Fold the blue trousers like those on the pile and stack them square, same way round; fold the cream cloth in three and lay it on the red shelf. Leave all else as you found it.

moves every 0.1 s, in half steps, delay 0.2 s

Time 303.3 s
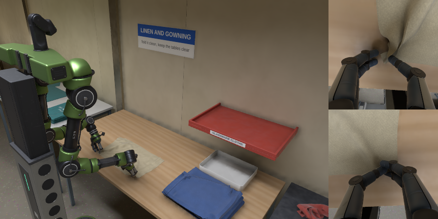C526 R450773569522594526576500434000t500500639i512501643m488506645e380700498 L376776637503600503576499435019t500519645i512483646m488482646e314704576

Lt500496500i500505500m500504500
Lt500496500i500505500m500504500
Li500505500m500504500
L499504498t500496500i500505500m500504500
Li500505500m500504500
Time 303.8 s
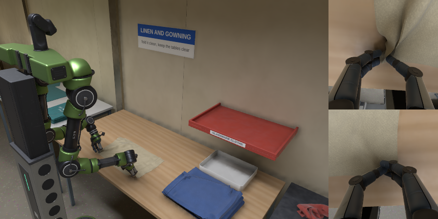C526 R450773569522594526576500434000t500500639i512501643m488506645e380700498 L376776637503600503576499435007t500513645i512490647m488488646e314704576

Lt500497501i500505500m500504500
Lt500497501i500505500m500505500
Lt500501501i500506500m500505500
Lt500502500m500505500
Lm500506500
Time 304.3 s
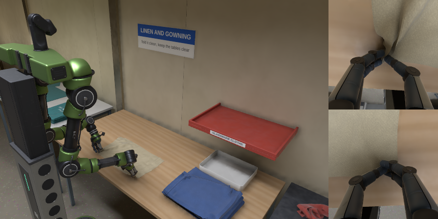C526 R450773569522594526576500434000t500500639i512501643m488506645e380700498 L376776637503600503576499435000t500510646i512496647m488492647e314704576

Lt500499500m500504500
L499504498t500489496i500510495m500508496
Lt500479489i500518490m500515491
Lt500472483i500524485m500520487
Lt500473484i500523486
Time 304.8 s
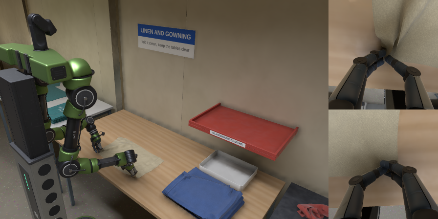C526 R449773569522594526576500434000t500500639i512501643m488506645e380700498 L376776637503600503576499435000t500511645i512498647m488497647e314704576

Lm500519489
L497504500
hold
hold
L499504498
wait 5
L499506498
hold
L497504500
hold
hold
hold
hold
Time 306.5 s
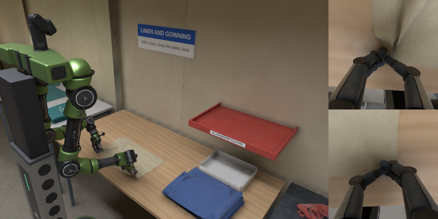C526 R450773569522594526575500434000t500500639i512501643m488506645e380700498 L376776637503600503576499435000t500509644i512499647m488498645e314704576

Rt500511494i500490495m500486492
Rt500495501i500505500m500500498 L499504498
Rt500477505i500518503m500517501
Rt500476506i500525503m500522501
Rt500473505i500522503m500521501
Rt500486502m500511501
Rt500494500
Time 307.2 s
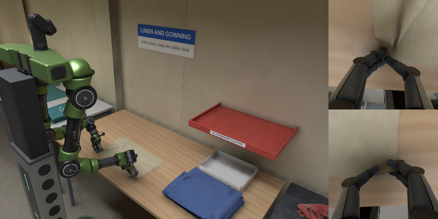C526 R449773569522594526576500434030t500477645i512523646m488525646e380700498 L376776637503600503576500435000t500509644i512499647m488498645e314704576

Rt500499500
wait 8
R500500500
hold
hold
R500488500498500501500
R499474498497500503500 L499500498
R499454498495498504500 L499498498
R497440500494500505500 L499496498
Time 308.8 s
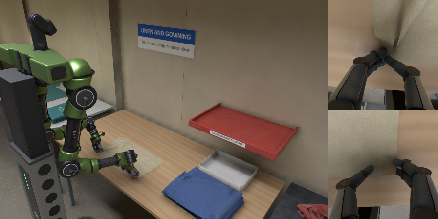C526 R450772569522594526575500434041t500470645i512528646m488529647e380700498 L376776637503600503576500435000t500509644i512499647m488498645e314704576

R497428508494500505500 L499496498
R496422517492502507500 L499494498
R495422534494504505500
R496426546494504505500
R495432558497504505500 L500496500
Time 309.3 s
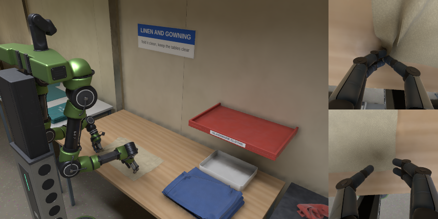C526 R449759570518596521575500434041t500470645i512528646m488529647e382701498 L376775637503600503576500435000t500509644i512499647m488498645e314704576

R493438565497504505500
R494442569498504504500
R493446570498504504500
R494448572498504504500
R493450573498504504500
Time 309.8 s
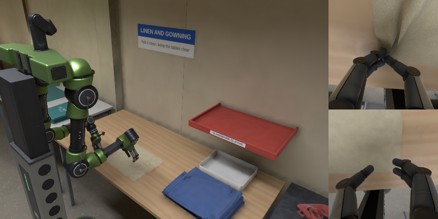C526 R448746583516597518573500432041t500470645i512528646m488529647e392703501 L376775637503600503576500435000t500509644i512499647m488498645e314704576

R494452569
R495458563500502503500
R494466551
R495474539498502501500
R496484522
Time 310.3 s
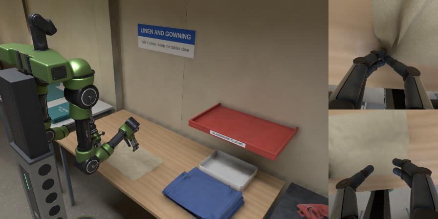C526 R447736597514598516572501430041t500470645i512528646m488529647e402704511 L376775637503600503576500435000t500509644i512499647m488498645e314704576

hold
R498496501 L499498498
hold
hold
hold
hold
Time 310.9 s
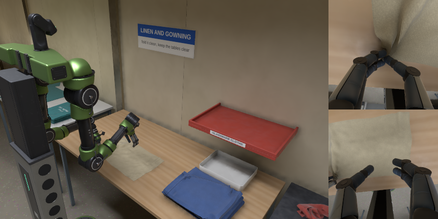C526 R447733601514598515571501430041t500470645i512528646m488529647e404704513 L376774637503600503576500435000t500509644i512499647m488498645e314704576

R499504498 L499498498
R499510498e501510502 Le500510500
R499520498e501522502 Le499520498
R499528498e501532502 L499498498e497532497
R499536498e501540502 Le497540497
R499542498e501546502 Le497544497
R499548498e501550502 Le499550498
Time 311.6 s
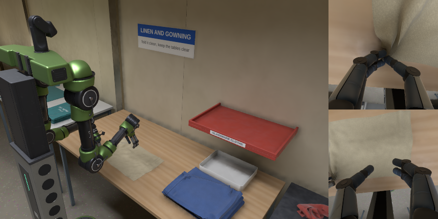C526 R447737601514598515571501430041t500470645i512528646m488529647e404709513 L376774637503600503576500435000t500509644i512499647m488498645e314708576

R499548498e501550502 Le499550498
R499548498e501550502 Le500550500
R499546498e501548502 L499500498e501548502
R499542498e501544502 Le501544502
R499536498e501538502 Le503538503
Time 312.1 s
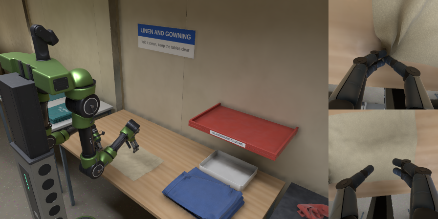C526 R447747602514598515571501430041t500470645i512528646m488529647e404719513 L376774637503600503576500435000t500509644i512499647m488498645e313718575

R499528498e501528502
R500518497e501518502
hold
hold
R499500498
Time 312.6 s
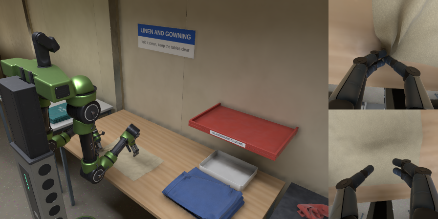C526 R447754601514598515571501430041t500470645i512528646m488529647e404725513 L376774637503600503576500435000t500509644i512499647m488498645e314724575

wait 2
L499502498
L495500494 B503500500
L489500488 B506500500
L485500483 B509500500
L483502480 B512500500
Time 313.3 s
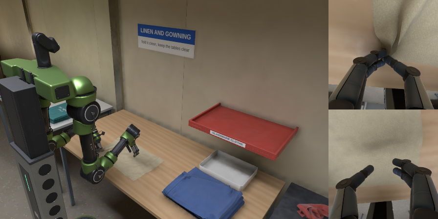C526 R447754602514598516571501430041t500470645i512528646m488529647e404725514 L376774637503600503576500435000t500509644i512499647m488498645e314724575

L479500476 B514500500
L478500474 B514500500
L478500474 B513500500
L479500476 B511500500
L481498479 B508500500
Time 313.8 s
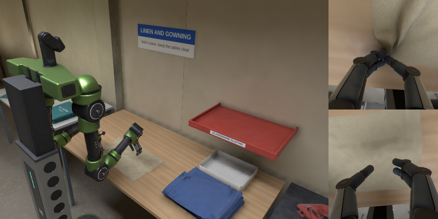C526 R452754608514598515571501430041t500470645i512528646m488529647e409725519 L376775638503600503576500435000t500509644i512499647m488498645e315723575

L487498485 B505500500
hold
hold
hold
hold
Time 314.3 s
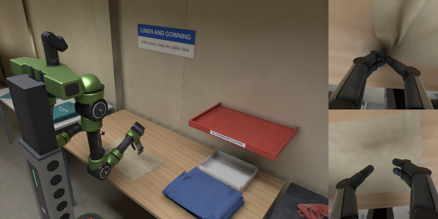C526 R453754609514598515571501430041t500470645i512528646m488529647e410725521 L376774637503600503576500435000t500509644i512499647m488498645e315722574

hold
R495500512
R488500526
R479498548498502501500
R472500565
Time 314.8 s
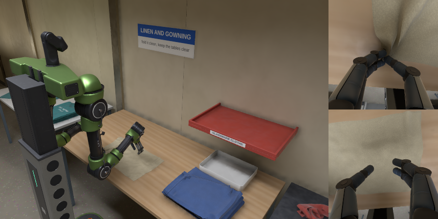C526 R453754611514598515571501430041t500470645i512528646m488529647e411725522 L376774637503600503576500435000t500509644i512499647m488498645e315722574

R468500582500502503500
R463502591500502503500
R460502597500504503500
R457502596500504503500
R454502596498504504500
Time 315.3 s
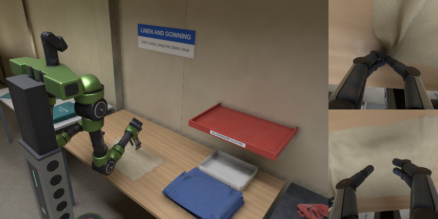C526 R447754628513598514570501428041t500470645i512528646m488529647e416724532 L376774637503600503576500435000t500509644i512499647m488498645e315722574

R454504596
R454506596500502503500
R454508596500502503500
R453508595500504503500
R449508593498504504500
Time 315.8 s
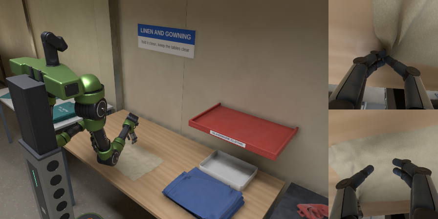C526 R437756648511599512568501427041t500470645i512528646m488529647e419720548 L376774637503600503576500435000t500509644i512499647m488498645e315722574

R447508592498504504500
R445510591498504504500
R443514590497504505500
R444518587495504507500
R444522584495504507500
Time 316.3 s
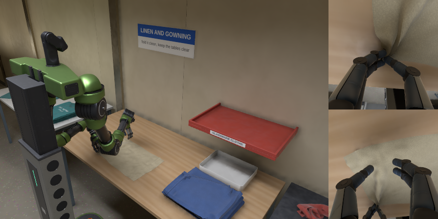C526 R426758668508599509566501425041t500470645i512528646m488529647e418713565 L376774637503600503576500435000t500509644i512499647m488498645e315722574

R444528581495504507500
R446536572494504505500
R454542559494502505500
R466542540497502505500
R479538524498500504500
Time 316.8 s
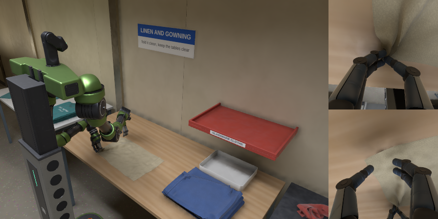C526 R415765685504600503564500423041t500470645i512528646m488529647e416701583 L376774637503600503576500435000t500509644i512499647m488498645e315722574

R489526509
hold
hold
hold
hold
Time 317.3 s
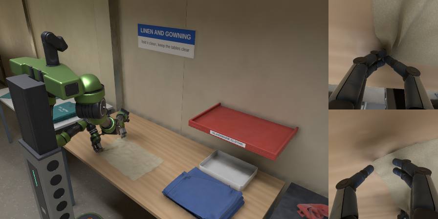C526 R412771688502600502564500423041t500470645i512528646m488529647e416696589 L376774637503600503576500435000t500509644i512499647m488498645e315722574

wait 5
R500502497
R500506494497502500500
R500510494
R500512494496500498500
R500512494497500500500
R500510494497500500500
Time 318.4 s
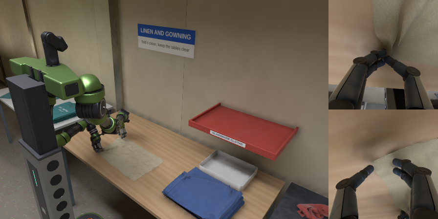C526 R412772688502600501563499422041t500470645i512528646m488529647e416695590 L376774637503600503576500435000t500509644i512499647m488498645e315722574

R500506494
hold
R499500496
hold
hold
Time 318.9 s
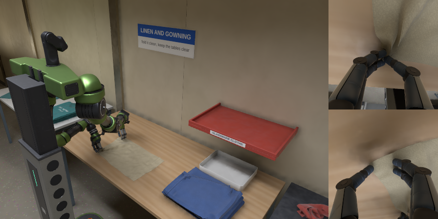C526 R412774687503600500563498422041t500470645i512528646m488529647e416694591 L376774637503600503576500435000t500509644i512499647m488498645e315722574

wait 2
R500500497
R500504497
R502506499
R502506499
R500506497
R500506497
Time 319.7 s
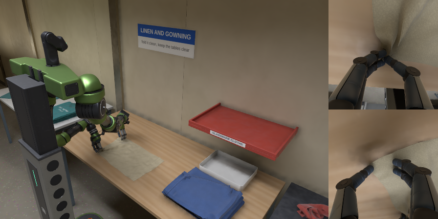C526 R412775687503600499563498422041t500470645i512528646m488529647e416693591 L376774637503600503576500435000t500509644i512499647m488498645e315722574

R500506497
R502508496
hold
R500506494
Rm500499500
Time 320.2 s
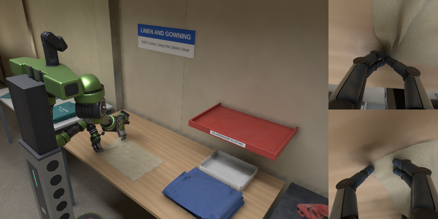C526 R412776687502600500563499422040t500471645i512528646m488529647e416692592 L375774637503600503576500435000t500509644i512499647m488498645e315722574

hold
R500504494t500498501
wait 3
Rt500504500i500495500m500495500
R502506493
R503506492t500505500m500495500
R505506490t500505500i500495500m500495500
R504506489m500495500
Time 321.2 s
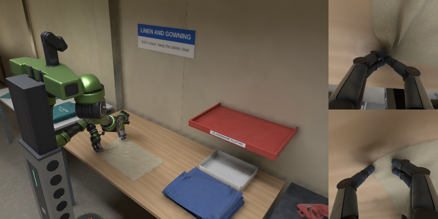C526 R412776687502600500563499422034t500474645i512524646m488525647e416693591 L375774637503600503576500435000t500509644i512499647m488498645e315722574

R504506489t500504500i500496500m500495500
R504506489t500504500i500495500m500495500
R505506490t500504500m500495500
R505506490t500504500i500495500m500495500
Rt500504500i500495500m500495500
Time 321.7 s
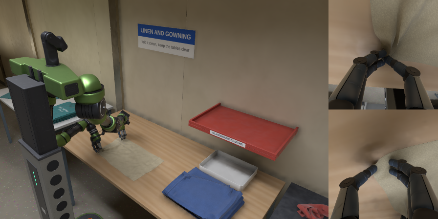C526 R413776687502600500563499422022t500479645i512519646m488519647e416694590 L375774637503600503576500435000t500509644i512499647m488498645e315722574

R503504492t500504500i500496500m500495500
R503506492t500504500i500495500m500495500
R502506490t500504500i500495500m500495500
R502506490t500504500i500496500m500496500
R504506489t500504500i500495500m500496500
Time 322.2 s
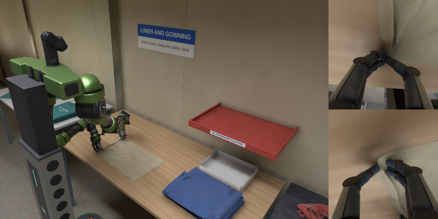C526 R414776686503600500563498422011t500484645i512512646m488512646e416695590 L376774637503600503576500435000t500509644i512499647m488498645e315722574

Rt500504500i500495500m500496500
R503506492t500505500i500495500m500495500
R503506492t500501500i500494500m500495500
Ri500499500m500495500
Rt500500499i500499499m500494499
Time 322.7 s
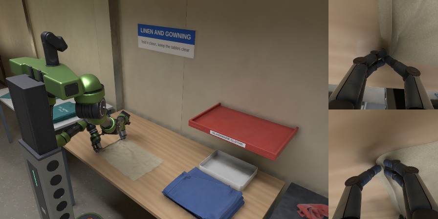C526 R414776685503600500563498422004t500487646i512509647m488508647e416696589 L375774637503600503576500435000t500509644i512499647m488498645e315722574

Rt500503499i500497499m500498499
R500506494t500513495i500489496m500492496
Rt500523489i500482492m500485492
Rt500528484i500477488m500479488
Rt500524486
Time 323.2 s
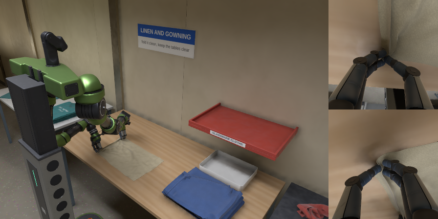C526 R414776685503600500563498422000t500491644i512504646m488503646e417696588 L376774637503600503576500435000t500509644i512499647m488498645e315722574

Rt500522487
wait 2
R502498496 L500494497
R505490496 L500486494
R510478496503502500500 L502476490
R516466494 L504468486503500500500
R520456493506502500500 L508464482
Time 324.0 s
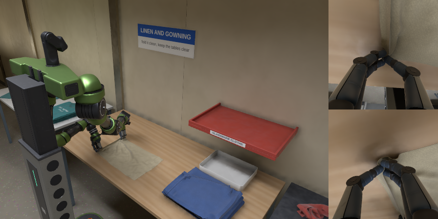C526 R415775685503600500563498422000t500492643i512503646m488503646e417697587 L376773637503600503576500435000t500509644i512499647m488498645e315722574

R525450489508502501500 L511460477504500502500
R529452485510502502500 L516462473504500505500
R534456481512502505500 L520464469504502505500
R540462476512504508500 L523468466505502506500
R543466473512504508500 L526472463505502506500
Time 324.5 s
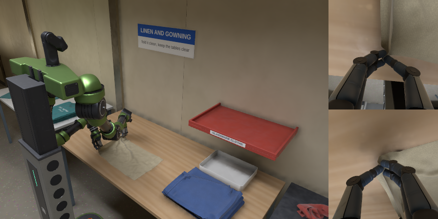C526 R419766682501600505562503422000t500492643i512503646m488503646e418704580 L379765633501600506576503435000t500509644i512499647m488498645e312721574

R546470470512504508500 L527476461505502506500
R547474469514504507500 L528480459505502506500
R549480468515504508500 L530486458505502506500
R547484466515504508500 L530490458505502506500
R549488465514504509500 L531494457505502506500
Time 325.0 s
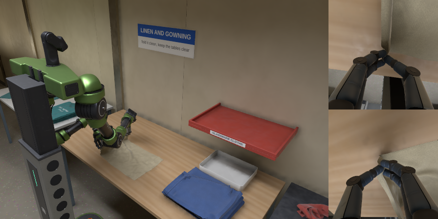C526 R427761676496599514560514421000t500492643i512503645m488503646e421710570 L385760627498599511575509435000t500509644i512499647m488498645e309721578

R549490465514504509500 L531496457505500506500
R550494466514504509500 L531500457505500506500
R550498466514504509500 L532502458505500506500
R550500466514504509500 L532504458505502506500
R550500466514504509500 L534506457507502505500
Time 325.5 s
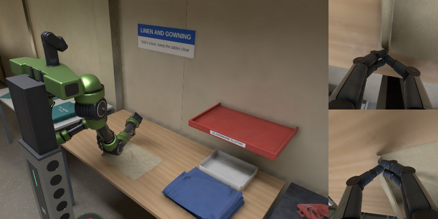C526 R436760668489597523557525421000t500492643i512502645m488503646e424715560 L392759620494599516575515435000t500509644i512499647m488498645e308722584

R549502465514504509500 L533508455507502505500
R549502465514504509500 L531508457505502506500
R549504465512506508500 L531508457505502506500
R547504466512506508500 L532510458507502508500
R547506466514504509500 L531512459507502508500
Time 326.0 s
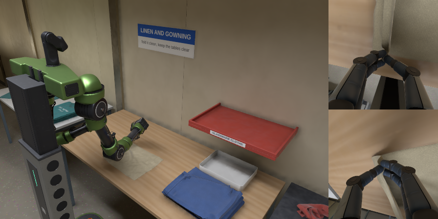C526 R445761660482593531553536423000t500492643i512502645m488503646e426718551 L400760613491597521574521436000t500509644i512499647m488498645e312723590

R547508466514502509500 L531514459507502508500
R547514466514502509500 L528518459507500508500
R546518467514502509500 L528522459507500508500
R544522469512502511500 L526526463507502508500
R543526470511502509500 L526528463505502506500
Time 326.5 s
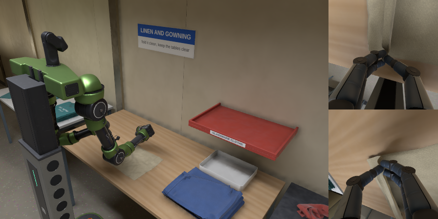C526 R453764652476589539549546426000t500493643i512502645m488503646e427720545 L407763606486595527573528437000t500509644i512499647m488498645e319724593

R541526471511502509500 L525530465504502507500
R541528471512502508500 L525530465507500508500
R540526476512502508500 L523530466507500508500
R537524478511502506500 L520528469505500506500
R531518484508502506500 L514524474504500505500
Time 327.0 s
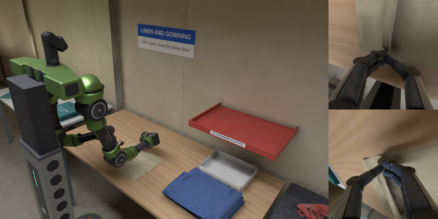C526 R461770645470584546545555430000t500493643i512502645m488503646e429720543 L414769600482593532571535439000t500509644i512499647m488498645e326725594

R525514489507502505500 L510518478503500503500
R517506495 L504512486
hold
hold
hold
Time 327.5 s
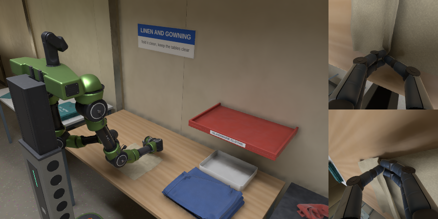C526 R464774642467581549543559432000t500493643i512502645m488503646e431720542 L417772597480592534571538440000t500509644i512499647m488498645e330725594

hold
R505494506502502499500 L493502492
hold
R505492503502504499500 L495502491
R505490503 L496502493500502503500
R505490503503504497500 L496502493
hold
L493502492498502501500
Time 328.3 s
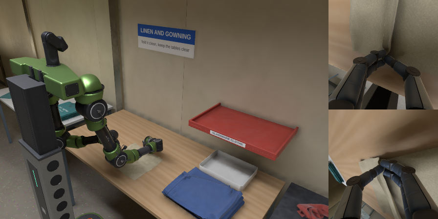C526 R464773642468580550542559431000t500493643i512502645m488503646e431720542 L418772597480592535570538440000t500509644i512499647m488498645e331725594

hold
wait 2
R499498498500500500500 L499498498500500500500
hold
hold
L496500498
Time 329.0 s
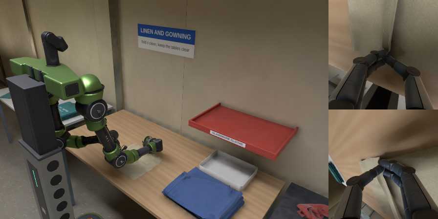C526 R464773642468580550542560432000t500493643i512502645m488503646e430721541 L418772597481592535570538439000t500509644i512499647m488498645e331725594

hold
R499498498500500500500 L499500498500500500500
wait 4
R499498498 L499500498
hold
hold
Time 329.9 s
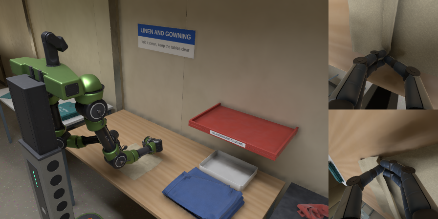C526 R464773641468580550543559432000t500493643i512502645m488503646e430721541 L419772597481592535570538440000t500509644i512499647m488498645e331725594

hold
L497498500
R501496504t500518490i500486491m500484491 L495500497t500478488i500519489m500515492
R508492512502502499500t500503497i500501497m500500497 L490502495498500501500t500494496i500501496m500499498
R509490513t500485502i500519501m500515500 L489504494t500513500i500483499m500485500
R509490511t500478503i500524502m500522501 L492502494t500520501i500477499m500475501
R504492505499502498500t500478503i500523502m500523501 L496500495497500500500t500521502i500474500m500475501
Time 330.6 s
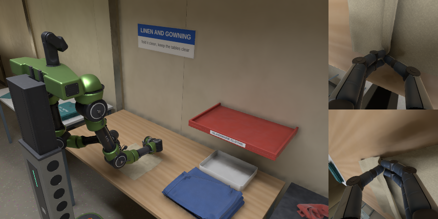C526 R465772642468580551542560432000t500490642i512507645m488508645e430720541 L418772596480592534570538439000t500510643i512494646m488494645e331725594

R502494499t500489501i500512500m500514501 L500498497t500511501i500485500m500485501
R500494497497500497500i500504500m500505501 Lt500503501i500494501
Rm500501500 L500496500499500498500m500499501
R499494498497500497500 L500496500
R499494498497502497500t500501500 L499496498499500498500m500501500
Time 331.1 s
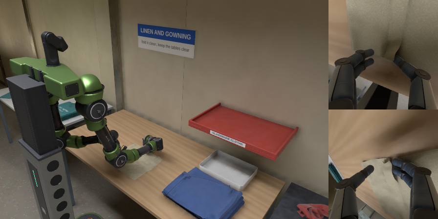C526 R466771643470581550543558431040t500471645i512528647m488528647e431720542 L418772596480592533570537439040t500529646i512472647m488472647e331725594

R499494498496502495500 L500496497499500498500
R499494498496502495500
R499494498496500495500 L499498498499502498500
R499494498496500495500 L499498498497502497500
R497496500496500495500
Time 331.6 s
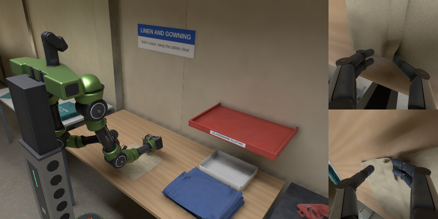C526 R466770642472583548543555429039t500471645i512528647m488528646e430721541 L418772596481593532570536438040t500529646i512472647m488472647e331725594

hold
hold
R499498498
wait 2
R497498500499500498500 L500500500
R496498501495502494500 L501498502497500497500
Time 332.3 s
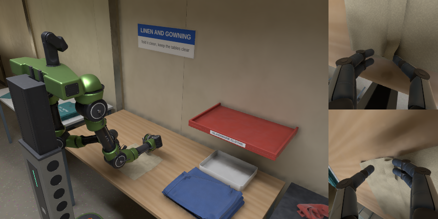C526 R466770642474585547544553428039t500471645i512528647m488528646e429721541 L418772596482593531570534438040t500529646i512472647m488472647e330725594

R493500501489502491500 L504498505492500494500
R490502501482502486500 L505498506489500491500
R487504501478500482500 L505500509485500489500
R486504502474500480500 L505500509482500486500
R487504501472500477500 L506500510481500485500
